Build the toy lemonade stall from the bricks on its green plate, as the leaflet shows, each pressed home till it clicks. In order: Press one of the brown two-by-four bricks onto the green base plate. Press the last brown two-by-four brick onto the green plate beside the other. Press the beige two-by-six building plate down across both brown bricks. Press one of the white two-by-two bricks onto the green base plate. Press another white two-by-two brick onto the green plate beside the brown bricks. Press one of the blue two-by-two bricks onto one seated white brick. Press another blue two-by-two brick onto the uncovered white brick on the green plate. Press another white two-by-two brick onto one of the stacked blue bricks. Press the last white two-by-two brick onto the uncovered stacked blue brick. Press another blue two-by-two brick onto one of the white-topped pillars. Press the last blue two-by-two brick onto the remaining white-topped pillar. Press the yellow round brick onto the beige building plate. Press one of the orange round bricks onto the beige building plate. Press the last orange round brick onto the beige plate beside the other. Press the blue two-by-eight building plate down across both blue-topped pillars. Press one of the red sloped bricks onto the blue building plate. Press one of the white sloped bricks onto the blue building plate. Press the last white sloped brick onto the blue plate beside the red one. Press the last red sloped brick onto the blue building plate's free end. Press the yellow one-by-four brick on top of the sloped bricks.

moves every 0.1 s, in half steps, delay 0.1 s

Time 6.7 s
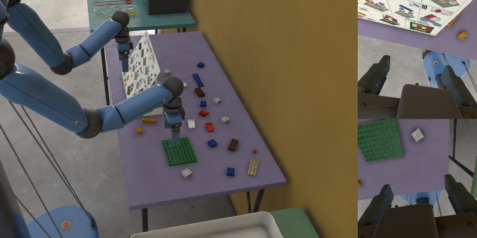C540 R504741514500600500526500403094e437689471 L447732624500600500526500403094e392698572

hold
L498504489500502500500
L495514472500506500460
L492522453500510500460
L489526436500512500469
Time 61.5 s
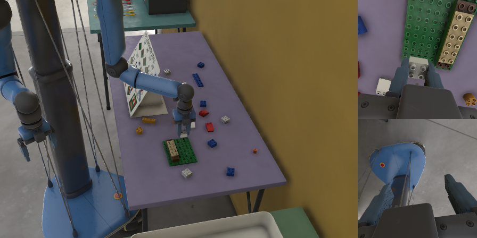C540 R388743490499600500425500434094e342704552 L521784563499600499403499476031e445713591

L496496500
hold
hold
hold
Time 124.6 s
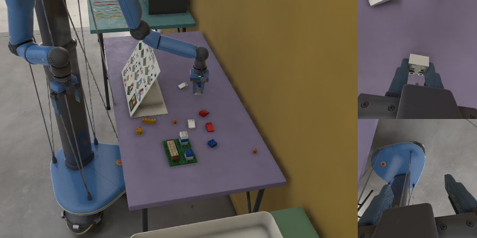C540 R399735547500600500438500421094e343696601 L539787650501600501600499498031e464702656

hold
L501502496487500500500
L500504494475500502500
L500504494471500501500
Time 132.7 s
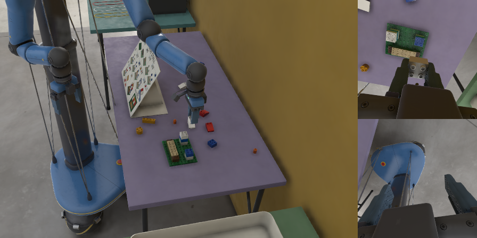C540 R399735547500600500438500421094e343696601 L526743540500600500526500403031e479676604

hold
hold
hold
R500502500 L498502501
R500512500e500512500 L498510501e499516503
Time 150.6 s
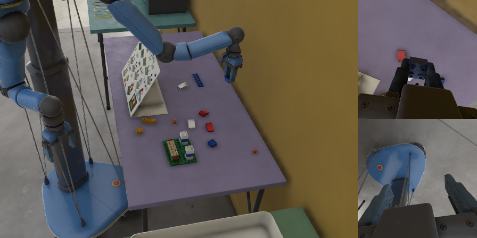C540 R398759505500600500438500421094e343720559 L573744620501600500554500416031e496709618

L526512462500506500500
L530520438500508500500
L528526419500508500500
L516528408500508500500
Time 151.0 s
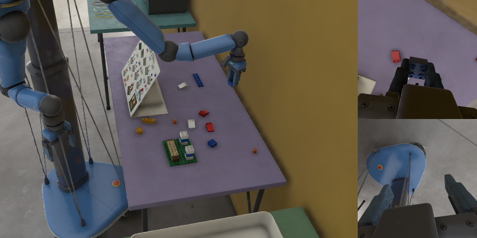C540 R398759505500600500438500421094e342720559 L578748610500600500550500414031e500705612

L503528405499508498500
L485528404499508498500
L473528406499508498500
L461530407500508500500
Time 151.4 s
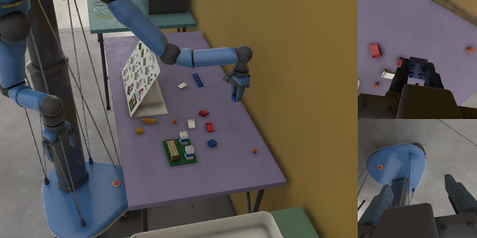C540 R398759505500600500438500421094e342720559 L578755589501600501545500411031e499705603

L453530412500508500500
L439530423498508501500
L430530432498508501500
L420530442500508500500
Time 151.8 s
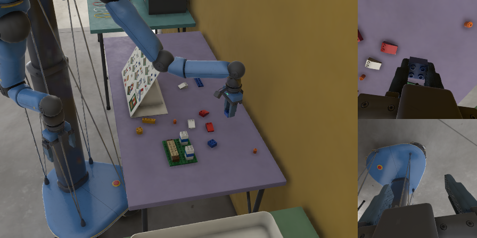C540 R398759505500600500438500421094e342720559 L566762570501600500539500408031e489711597

L412528455500508500500
L406530470498508501500
L403530481498508501500
L403530494501508502500
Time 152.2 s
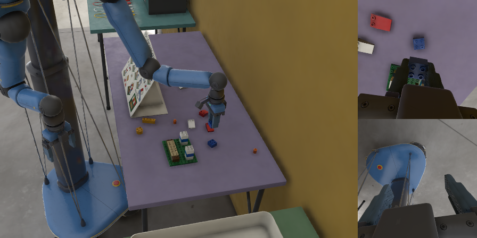C540 R398759505500600500438500421094e342720559 L546768561501600500533500406031e472721598

L406530503501510502500
L416526508500510500500
L430520512500508500500
L449516510
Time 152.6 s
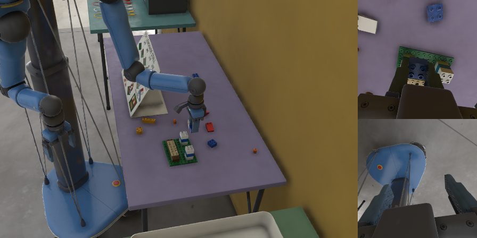C540 R398759505500600500438500421094e343720559 L526774562501600500526500404031e456727604

L466512507501504502500
L484506503
hold
hold
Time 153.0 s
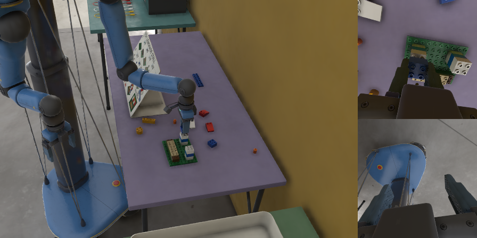C540 R398759505500600500438500421094e343720559 L520776563501600500524500403031e453728606

L500502500
L497506499
L497510499
L500512500
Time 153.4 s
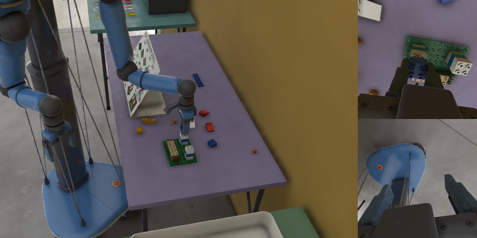C540 R398759505500600500438500421094e343720559 L519777563501600500524500403031e453728606

L503510501
L503506501
L501506502
L500506500
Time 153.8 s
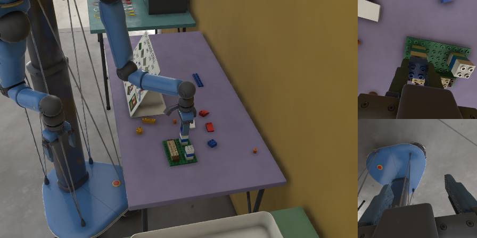C540 R398759505500600500438500421094e342720559 L520780563501600500524500403031e453728606

L500506500
L500508500
L500512500
L500516500
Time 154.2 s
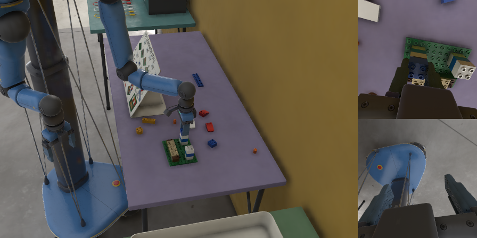C540 R398759505500600500438500421094e342720559 L520780563501600500524500403031e453728606

L500516500
L500516500
L500518500500500500500
L500516500
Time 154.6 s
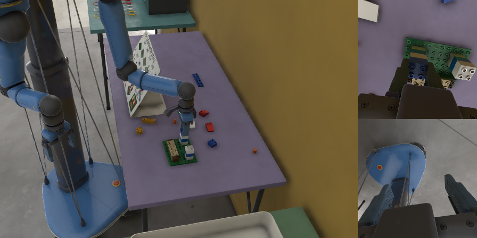C540 R398759505500600500438500421094e342720559 L520781563501600500524500403031e453728606

L500510500
L498506501
L498504501
hold
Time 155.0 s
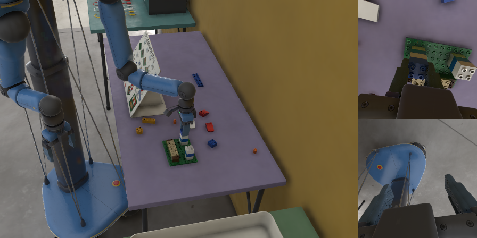C540 R398759505500600500438500421094e342720559 L520781563501600500524500403031e452728606

hold
L500504500500500500511
hold
hold
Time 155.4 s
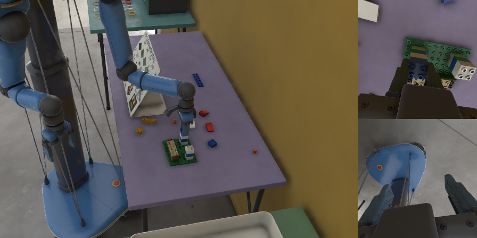C540 R398759505500600500438500421094e343720559 L520781563501600500524500403031e453728606

hold
hold
hold
hold
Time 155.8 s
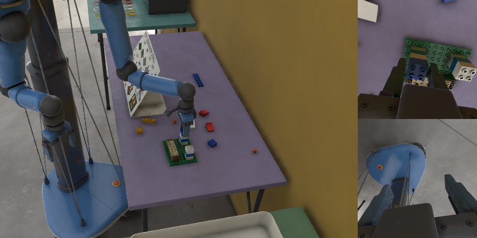C540 R398759505500600500438500421094e343720559 L520781563501600500524500403042e452728606

hold
L500478500
L506460498500498500508
L523462499500492500500
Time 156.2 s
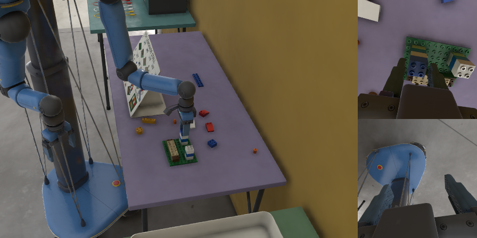C540 R398759505500600500438500421094e343720559 L520777563501600500525500403042e453728606

L540476500500486500500
L560494497500478500500
L579512497500472500500
L585534497500472500500
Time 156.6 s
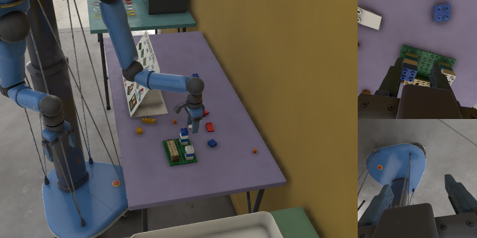C540 R398759505500600500438500421094e342720559 L536776562501600500543500410050e464725602

L583550498500472500500
L571548500500474500500
L561540499499478498500
L544530498499484498500
